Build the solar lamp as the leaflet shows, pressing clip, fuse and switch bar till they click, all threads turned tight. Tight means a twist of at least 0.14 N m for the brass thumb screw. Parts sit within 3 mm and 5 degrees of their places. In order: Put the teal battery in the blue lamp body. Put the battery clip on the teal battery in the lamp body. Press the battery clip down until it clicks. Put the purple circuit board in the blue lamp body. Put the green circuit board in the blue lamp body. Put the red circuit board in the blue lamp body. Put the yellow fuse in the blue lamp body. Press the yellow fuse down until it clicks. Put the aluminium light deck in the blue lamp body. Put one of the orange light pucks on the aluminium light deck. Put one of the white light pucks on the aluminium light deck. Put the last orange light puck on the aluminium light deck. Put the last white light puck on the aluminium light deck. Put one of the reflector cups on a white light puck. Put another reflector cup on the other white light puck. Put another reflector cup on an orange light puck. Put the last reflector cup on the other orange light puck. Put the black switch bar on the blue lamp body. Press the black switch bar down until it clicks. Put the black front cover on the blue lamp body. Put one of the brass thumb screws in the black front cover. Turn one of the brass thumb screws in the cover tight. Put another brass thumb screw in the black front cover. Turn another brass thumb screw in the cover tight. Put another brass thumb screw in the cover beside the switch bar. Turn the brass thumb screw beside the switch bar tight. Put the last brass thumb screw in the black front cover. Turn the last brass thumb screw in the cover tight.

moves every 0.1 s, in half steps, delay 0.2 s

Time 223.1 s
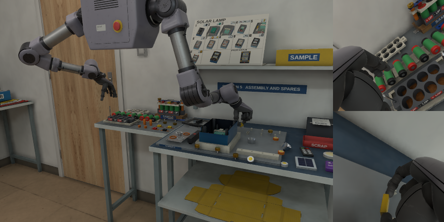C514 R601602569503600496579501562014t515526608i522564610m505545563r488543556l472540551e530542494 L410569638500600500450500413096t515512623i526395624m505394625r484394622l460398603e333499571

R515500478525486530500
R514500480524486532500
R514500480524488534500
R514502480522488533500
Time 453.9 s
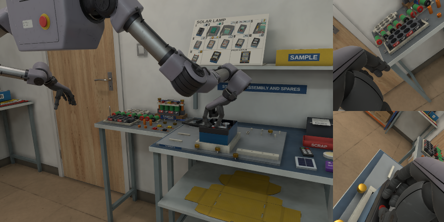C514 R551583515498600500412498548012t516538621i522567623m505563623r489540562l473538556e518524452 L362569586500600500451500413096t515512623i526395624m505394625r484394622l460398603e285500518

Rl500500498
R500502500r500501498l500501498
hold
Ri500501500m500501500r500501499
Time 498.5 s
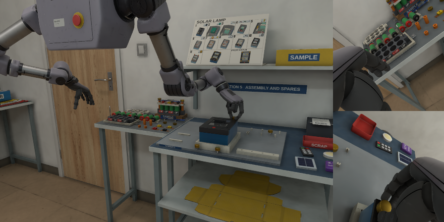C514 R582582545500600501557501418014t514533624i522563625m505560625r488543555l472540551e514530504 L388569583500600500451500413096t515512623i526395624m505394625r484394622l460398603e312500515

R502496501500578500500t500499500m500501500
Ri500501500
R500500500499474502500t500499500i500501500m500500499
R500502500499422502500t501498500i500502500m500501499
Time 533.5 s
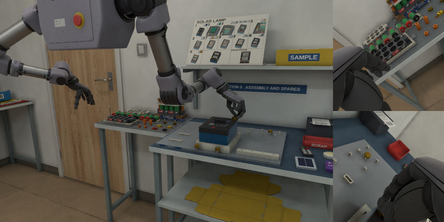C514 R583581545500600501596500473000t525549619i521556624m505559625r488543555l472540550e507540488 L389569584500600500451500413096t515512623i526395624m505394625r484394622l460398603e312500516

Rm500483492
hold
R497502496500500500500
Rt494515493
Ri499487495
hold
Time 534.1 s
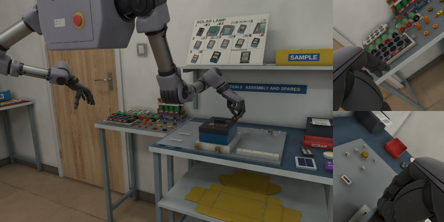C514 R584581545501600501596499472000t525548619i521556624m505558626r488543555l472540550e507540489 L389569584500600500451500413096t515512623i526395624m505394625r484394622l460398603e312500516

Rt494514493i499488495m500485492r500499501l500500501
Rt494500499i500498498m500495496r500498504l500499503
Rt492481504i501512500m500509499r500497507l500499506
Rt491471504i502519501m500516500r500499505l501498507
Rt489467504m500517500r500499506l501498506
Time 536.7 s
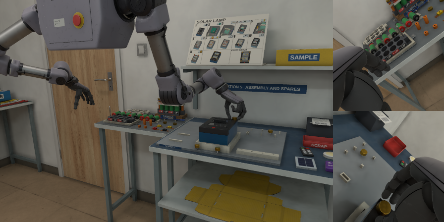C514 R582582544500600500596500471026t515526624i522567625m505568625r489540566l473537559e506540488 L388569583500600500451500413096t515512623i526395624m505394625r484394622l460398603e312500516

R502500501500494500500t500499500i500501500
R500500500500460500500t499500500
R501500498498426499500t499500500
R500500496498406499500t500501500
R499498497500408500500
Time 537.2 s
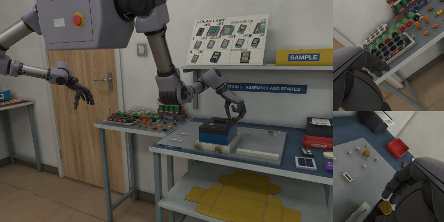C514 R582582545500600500599500488028t515525624i522568625m505568625r489540566l473537559e506542482 L388569584500600500451500413096t515512623i526395624m505394625r484394622l460398603e312500516

R500498500502440501500
hold
hold
hold
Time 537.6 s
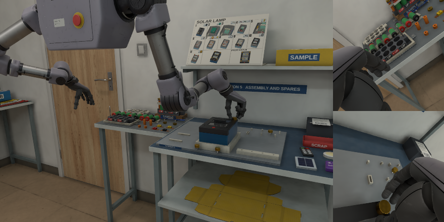C514 R582582544500600500592500539027t515526624i522568625m505568625r489540566l473537559e508544472 L388569583500600500451500413096t515512623i526395624m505394625r484394622l460398603e312500516

hold
R500500500t500501500i500498500m500498500
Rt500504500i500495500m500495500
hold
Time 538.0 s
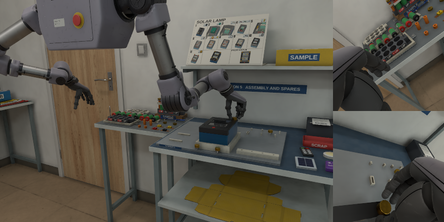C514 R582582544500600500592500539027t515526624i522568625m505568625r489540566l473537559e508544471 L388569583500600500451500413096t515512623i526395624m505394625r484394622l460398603e312500516

Rt500504500i499495500m500495500
Rt500504500i499494500m500495500
Rt500504500i500499500m500495500
Rt500499500i500498500m500499500
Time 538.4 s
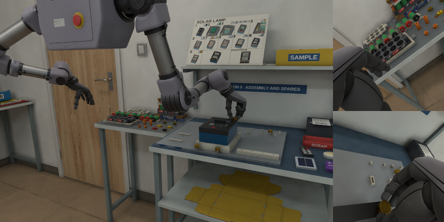C514 R582582544500600500592500539017t515531624i522563626m505562626r489540566l473537559e508544472 L388569583500600500451500413096t515512623i526395624m505394625r484394622l460398603e312500516

Rt501511496i499493497m500495497r500500498l500501499
Rt502522492i499487496m500490495r500500497l500500498
Rl500500497
Ri499487496r500500497
Rt503521492m500490495r500500497l500500498
Rl500500498
R500498500500506500500t503522492i499486495r500500497l500500498
R500498500500512500500m500489495l500500498
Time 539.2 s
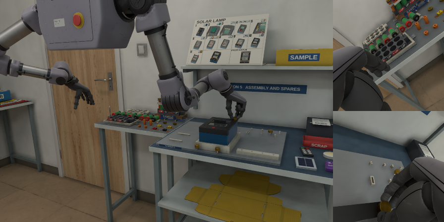C514 R582582544500600500592500539013t515533624i522562626m505560625r489540561l473537555e508544472 L388569583500600500451500413096t515512623i526395624m505394625r484394622l460398603e312500516

R499498502500516500500t503523491r500501497l500501498
R500498500500518500500t504524491r500501497l500501498
R500500500500518500500t505526489i499485494m500488494
R500500500500518500500t506528488i499483494m500486493r500501498l500501498
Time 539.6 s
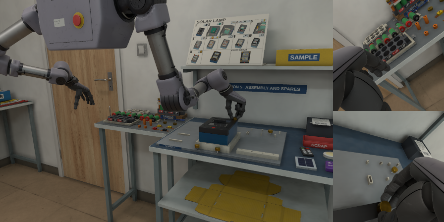C514 R582582544500600500596500529013t513533624i522562626m505561625r488541558l473538553e507544474 L388569583500600500451500413096t515512623i526395624m505394625r484394622l460398603e312500516

R500498500498518499500
R500498500498516499500i499484494r500501499l500501499
R500498500500512500500r500501499l500501499
R500498500500508500500
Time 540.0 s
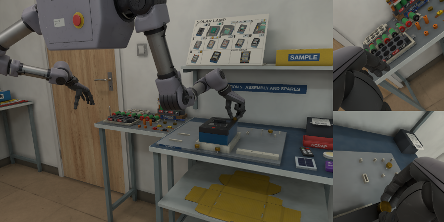C514 R582582544501600500598500518013t512533624i522561625m505561625r488542556l472539551e506543477 L388569584500600500451500413096t515512623i526395624m505394625r484394622l460398603e312500515

R498500499500508500500
Rt509528488
R500498500500506500500
R501498498500506500500
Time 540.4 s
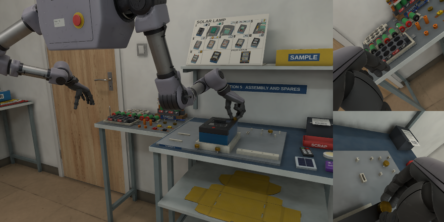C514 R582582544501600500599499513013t511533623i522561625m505561625r488543555l472540550e506543478 L388569584500600500451500413096t515512623i526395624m505394625r484394622l460398603e312500516

R500498500500508500500
R498498499500508500500t511529488
R498498499499508502500
R501500498499506502500
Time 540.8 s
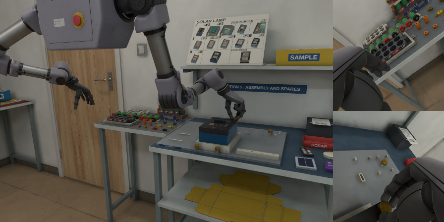C514 R582582544501600500600499509013t512533624i522561625m505561625r488543555l472540550e506543479 L388569584500600500451500413096t515512623i526395624m505394625r484394622l460398603e312500516

R501500498500506500500
R500500500500500500500
hold
hold
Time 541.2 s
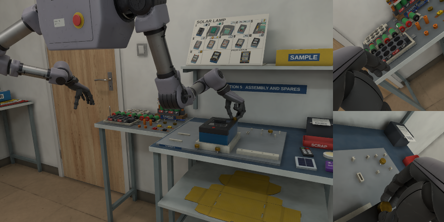C514 R582582545500600500600500507013t513533624i522561625m505561625r488543555l472540550e506543480 L388569584500600500451500413096t515512623i526395624m505394625r484394622l460398603e312500516

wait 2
Rt509523491i499487496m500488495
Rt503509497i500495498m500495498
Rt500499500i500501500m500501500
hold
Ri500501500m500501500
Rt500500499i500501500
Rt500498500i500502500m500502500
Rt501494500i501506500m500507500r500499503l500499502
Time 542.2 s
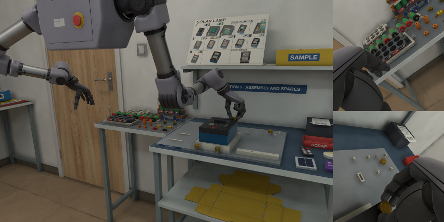C514 R582582544500600500600500507018t513530624i522563626m505563625r488543555l472540550e506543480 L388569583500600500451500413096t515512623i526395624m505394625r484394622l460398603e312500516

Ri501506500m500507500r500498506l500499504
Rt502496501i500504500m500504500r500498508l500499504
Ri500501500r500498506l500499505
Rt501500500m500499500r500499505l500499505
hold
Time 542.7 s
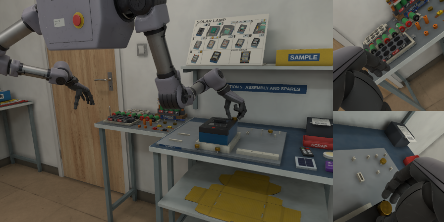C514 R582582545500600500600500507030t514525624i522569626m505570625r489540562l473539554e506543480 L388569583500600500451500413096t515512623i526395624m505394625r484394622l460398603e312500516

Rl500500503
hold
R501498498t500498500i500501500m500501500l500500501
R503476495t500497500i500503500m500503500
R510456489500498500500
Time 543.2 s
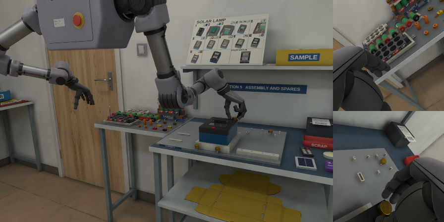C514 R582582545500600500600500507029t515525624i522569626m505569625r489540566l473538559e506543480 L388569583500600500451500413096t515512623i526395624m505394625r484394622l460398603e312500516

R535468468500496500500
R561502443500494500500
R575524428500494500500
R575530428500494500500
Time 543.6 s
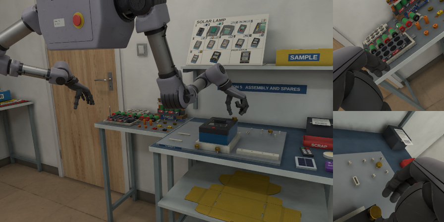C514 R587576540500600500600500509034t515522624i523572626m505572625r489540566l473538560e513542473 L388569584500600500451500413096t515512623i526395624m505394625r484394622l460398603e312499516

R575532428500494500500
R575534428500494500500
R575534428500494500500
R575534428500492500500
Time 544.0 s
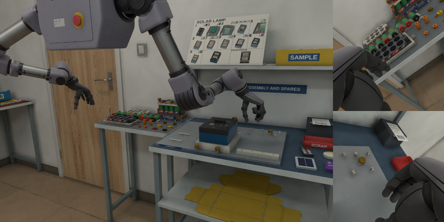C514 R603583525500600500599500513034t515522624i523572626m505572625r489540566l473538560e525538459 L388569584500600500451500413096t515512623i526395624m505394625r484394622l460398603e312499516

R574532430501492498500
R575534428501494498500
R575534428500494500500
R572532430500494500500
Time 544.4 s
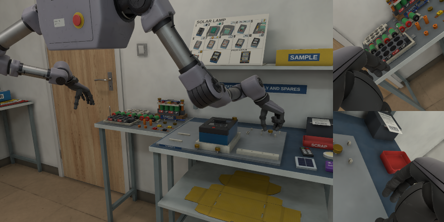C514 R618590511500600500598500518035t515522624i523572626m505572625r489540566l473538560e534532451 L388569583500600500451500413096t515512623i526395624m505394625r484394622l460398603e312499516

R547518454
R518508482499498497500
hold
hold
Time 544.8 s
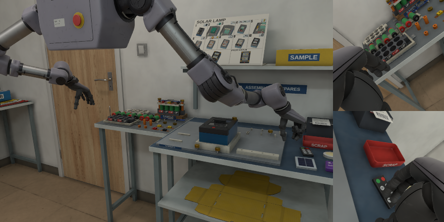C514 R630595499499600500598501522035t515522624i523572626m505572625r489540566l473538560e539529450 L389569583500600500451500413096t515512623i526395624m505394625r484394622l460398603e312500516

hold
hold
B502501500
B510505500
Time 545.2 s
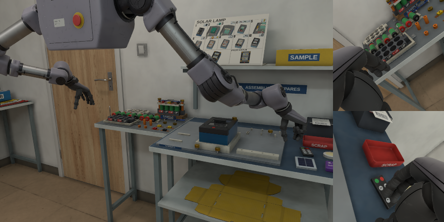C514 R630595499500600500598500522035t515522624i523572626m505572625r489540566l473538560e539529450 L388569583500600500451500413096t515512623i526395624m505394625r484394622l460398603e312500516

B523511500
B536518500
B546523500
B554527499
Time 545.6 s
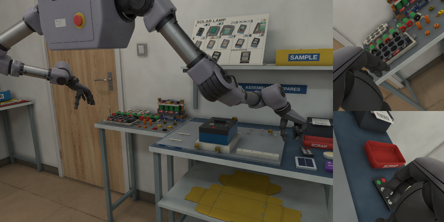C514 R631595505500600500598500522035t515522624i523572626m505572625r489540566l473538560e539529459 L389569589500600500451500413096t515512623i526395624m505394625r484394622l460398603e313500524

B558529499
B557529499
B555528500
B550525500
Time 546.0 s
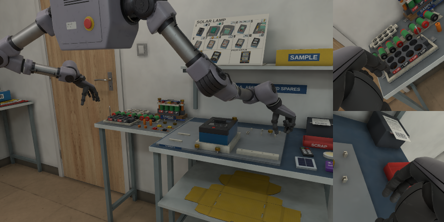C514 R632595530500600500598500522035t515522624i523572626m505572625r489540566l473538560e541529484 L390569615500600500451500413096t515512623i526395624m505394625r484394622l460398603e314500550

B543521500
B531515500
B518509500
hold
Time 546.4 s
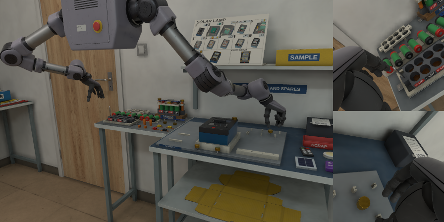C514 R633595553500600500598500522035t515522624i523572626m505572625r489540566l473538560e542529505 L391569637500600500451500413096t515512623i526395624m505394625r484394622l460398603e315500570

hold
hold
hold
hold
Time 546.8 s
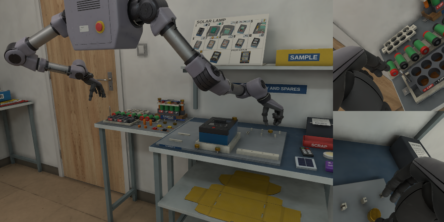C514 R633595555500600500598500522035t515522624i523572626m505572625r489540566l473538560e542529506 L391569640500600500451500413096t515512623i526395624m505394625r484394622l460398603e315500572

hold
hold
R497500501
R495500502
R495500502
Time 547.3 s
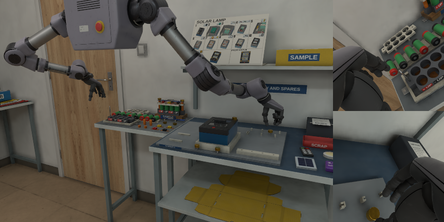C514 R633595555500600500598500522035t515522624i523572626m505572625r489540566l473538560e542529506 L391569640500600500451500413096t515512623i526395624m505394625r484394622l460398603e315500572

hold
hold
hold
R500522500
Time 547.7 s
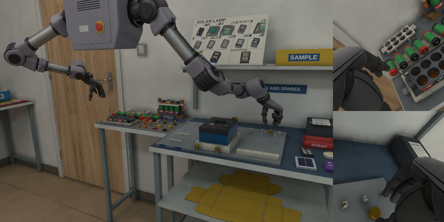C514 R632595555500600500598500522035t515522624i523572626m505572625r489540566l473538560e541529506 L392569640500600500451500413096t515512623i526395624m505394625r484394622l460398603e315500572

R501544498
R500546500
R500534500
R500518500
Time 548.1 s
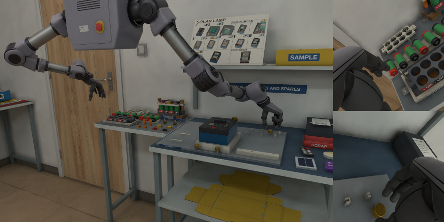C514 R632602555500600500598500522035t515522624i523572626m505572625r489540566l473538560e541530510 L391569640500600500451500413096t515512623i526395624m505394625r484394622l460398603e315500572

hold
hold
Rt500502500i500497500m500498500
Rt500505500i499494500m500495500
Rm500495500
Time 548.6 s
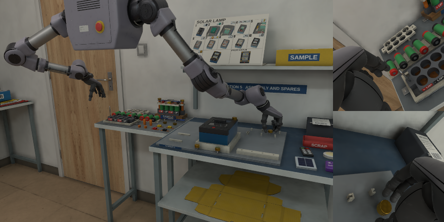C514 R632604555500600500598500522034t515522624i523571626m505571625r489540566l473538560e540530512 L392569640500600500451500413096t515512623i526395624m505394625r484394622l460398603e315500572

Rt500504500i499494500m500495500
Rt500503500i499494500m500495500
Rt500503500i499494500m500495500
Rt500503500i499494500m500495500
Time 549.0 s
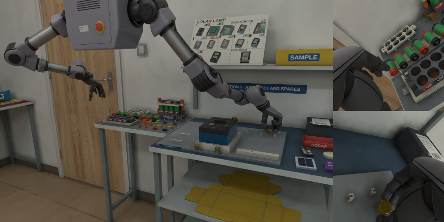C514 R632604555500600500598500522022t515528624i522564626m505565625r489540566l473538560e540530512 L391569640500600500451500413096t515512623i526395624m505394625r484394622l460398603e315500572

Rt500501500m500495500
Rt500499500i500499499m500495500
Rm500494500
Rt501505499i500495499m500499499
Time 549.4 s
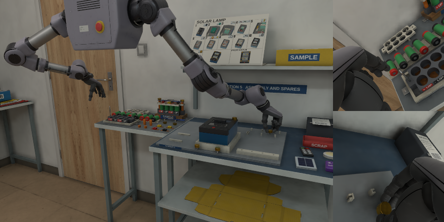C514 R633604555500600500598500522017t515527625i522560626m505559626r489540566l473538560e540530512 L392569640500600500451500413096t515512623i526395624m505394625r484394622l460398603e315500572

Rt501514497i499491498m500497498r500501498l500500498
Rt501515496r500500497
Rt501515496i499492497m500495497l500500497
Rt502515496i499491497m500494497r500500497
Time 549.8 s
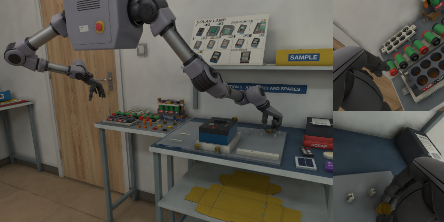C514 R632604555500600500598500522015t514529624i521559626m505559625r489540564l473538558e540530512 L391569640500600500451500413096t515512623i526395624m505394625r484394622l460398603e315500572

Ri499490497r500500497l500500498
Rl500500498
R497496501r500500497l500500498
R484478501500502500500
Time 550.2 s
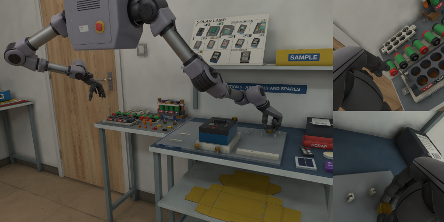C514 R632604555500600500598500522014t514529624i521559626m505558625r489540561l473538556e540530512 L392569640500600500451500413096t515512623i526395624m505394625r484394622l460398603e315500572

R467458499500504500500r500501497l500501498
R440454500500504500500t503516495i499490496l500501498
R417458502499506502500t503518495i499489496m500493497r500501498l500501498
R403464504501508503500t503520494i499488496m500492497r500501499l500501498
